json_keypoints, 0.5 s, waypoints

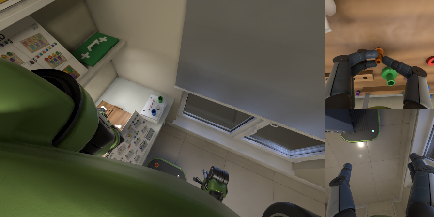R 152 -219 119, 11 0 -99, 99 0 11, 126, tips 0 -75 146, 12 74 147, -12 74 147. L 176 608 37, 0 0 -100, -98 20 0, 7, tips 0 13 130, 12 -11 131, -12 -11 131. Base. Head 25 62. Camera 89 29 1040, 43 20 -88, 42 -91 0
{"right": {"points": [139.1, -218.6, 238.1, 79.4, -219.0, 110.9, 224.7, -218.3, 126.6], "thumb": [0.0, -74.9, 145.6], "index": [11.5, 73.7, 146.7], "middle": [-11.5, 73.7, 146.7]}, "left": {"points": [175.8, 607.7, 156.6, 162.6, 610.4, 36.6, 188.9, 605.1, 36.6], "thumb": [0.0, 12.6, 129.5], "index": [11.5, -11.2, 130.9], "middle": [-11.5, -11.4, 130.6]}, "base": [0.0, 0.0, 0.000], "head": [0.436, 1.082]}

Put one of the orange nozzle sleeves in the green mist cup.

{"right": {"points": [139.0, -218.8, 238.0, 79.3, -219.1, 110.9, 224.5, -218.5, 126.6], "index": [11.5, 73.6, 146.8], "middle": [-11.5, 73.6, 146.8]}, "left": {"points": [175.6, 607.7, 156.6, 165.9, 609.7, 36.6, 185.5, 605.7, 36.7], "thumb": [0.0, 9.0, 128.9], "index": [11.5, -7.5, 129.3], "middle": [-11.5, -8.4, 129.9]}, "head": [0.437, 1.082]}
